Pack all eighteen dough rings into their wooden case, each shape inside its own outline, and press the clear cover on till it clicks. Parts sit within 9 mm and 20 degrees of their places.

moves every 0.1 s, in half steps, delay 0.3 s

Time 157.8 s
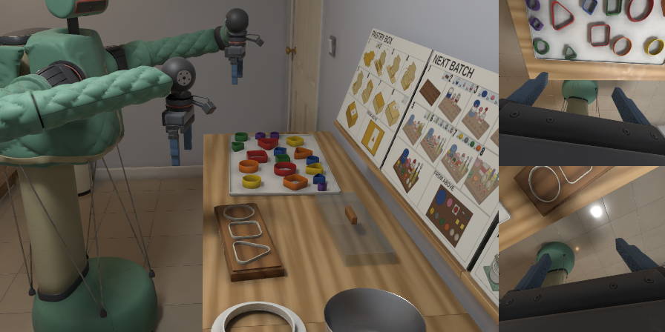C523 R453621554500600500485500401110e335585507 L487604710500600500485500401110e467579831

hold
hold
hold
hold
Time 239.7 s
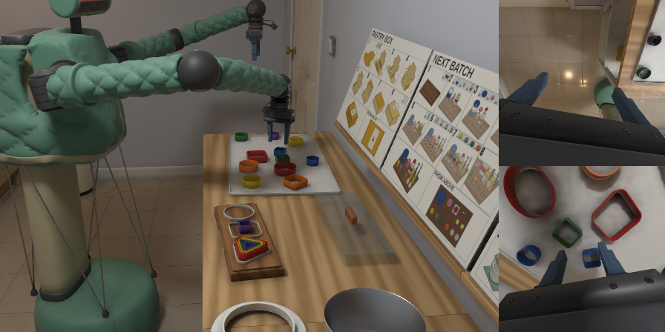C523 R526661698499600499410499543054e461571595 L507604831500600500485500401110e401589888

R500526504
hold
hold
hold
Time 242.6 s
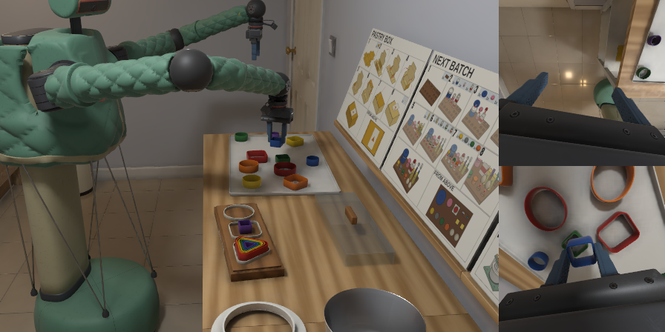C523 R522657678500600500406500534041e451569574 L507603830500600500485500401110e402589888

R474498384500488500500
R473498386500488502500e446512432
R473498386500488502500e444510436
R473498386500488500500e442512438
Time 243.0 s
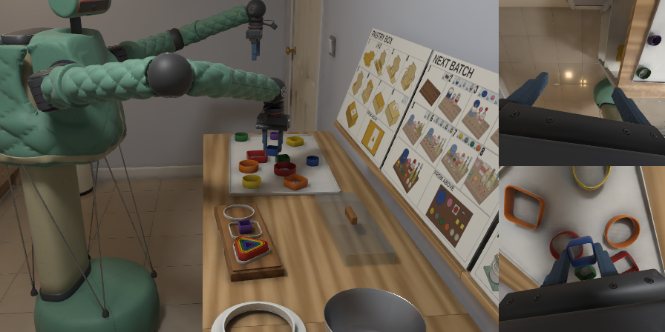C523 R517656654500600500403500525041e438569556 L506603831500600500485500401110e401589888

R475498386500486500500e440514440
R474496384500486500500e440514444
R474498384500488500500e439516448
R474498384498488500500e439514452
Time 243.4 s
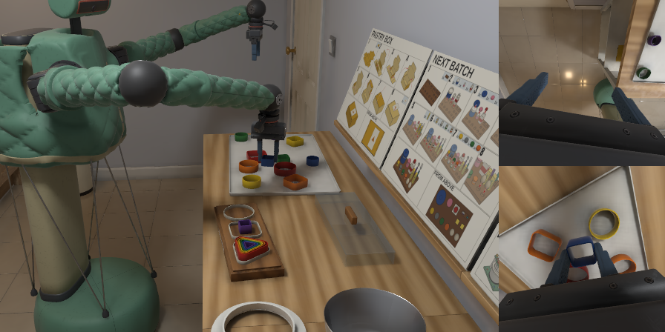C523 R512657630500600500401500517041e423570540 L507603830500600500485500401110e401590888

R474498384498488500500
R475496386500488500500
R473498386500488500500
R474498384500488500500e438516464
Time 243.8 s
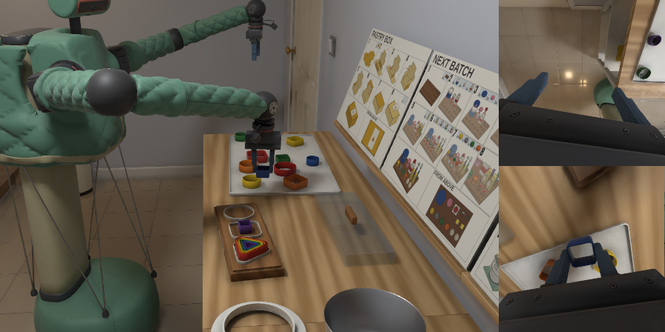C523 R507657609500600500400500508041e411572531 L506603830500600500485500401110e401590888

R474498384500488500500e444512470
R475496386500488500500e444512472
R473500386498488500500e449514477
R473500386498488500500
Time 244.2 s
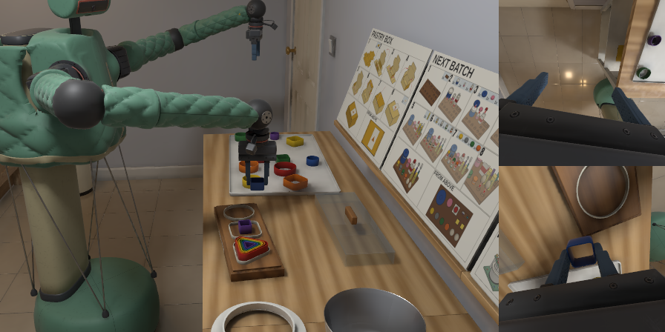C523 R502656582500600500400500498041e392576519 L506603830500600500485500401110e401590888

R474502384500486500500
R475506394500488500500
R481514421498492500500
R487520453498496500500
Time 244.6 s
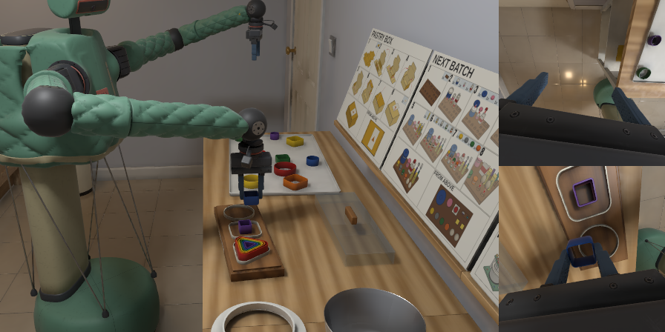C523 R496657558500600500401500489041e378580513 L507604831500600500485500401110e401590888

R493514480
R498504494
R500496500500500500500
hold
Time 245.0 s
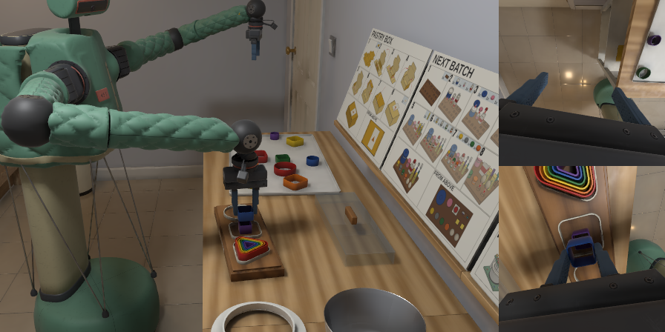C523 R493660544500600500401500484041e373582511 L506603830500600500485500401110e401590888

R496498500
R498500498e516494505
R500502498
R500508500
